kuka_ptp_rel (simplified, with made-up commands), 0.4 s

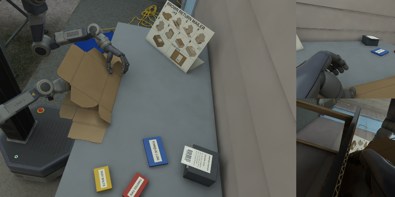R joints 90 31 -146 115 -33 -24 -20, 397 7 833, 92 4 -40, -1 100 7, 96, tips 13 -9 122, 21 100 126, 4 106 126, -12 107 122, -28 103 103. L joints 65 1 -54 108 55 -61 -7, 482 99 885, 21 -74 -64, -95 0 -31, 46, tips 16 -17 124, 21 -78 125, 4 -78 125, -12 -79 122, -28 -81 109. Torso joints 538. Base. Camera 612 -671 1663, 4 63 -77, 98 11 15

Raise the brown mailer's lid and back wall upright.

R: PTP_REL {A1 -0.11, A2 0.00, A3 0.12, A4 -0.02, A5 0.11, A6 -0.01, A7 -0.05}
R: GRIP(82.3)
L: PTP_REL {A1 0.37, A2 -2.12, A3 0.97, A4 -2.51, A5 1.09, A6 0.66, A7 -4.90}
L: GRIP(51.3)
L: SET_thumb({thumb_x -1.8, thumb_y 3.0, thumb_z 0.6})
